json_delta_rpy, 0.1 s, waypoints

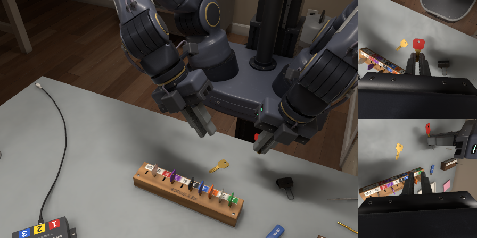R 469 -1 147, 0 57 -82, 1 82 57, 14. L 405 107 84, -1 -35 -94, -29 90 -34, 7. Camera 924 170 609, -66 -34 -67, -44 90 -1

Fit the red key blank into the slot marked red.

{"right": {"position": {"x": -16.1, "y": 8.7, "z": 9.4}, "rotation": {"roll": 8.4, "pitch": 0.3, "yaw": 0.0}}, "left": {"position": {"x": 12.9, "y": -12.2, "z": 7.9}, "rotation": {"roll": -5.2, "pitch": 9.4, "yaw": 18.3}, "grip": 0.00}}
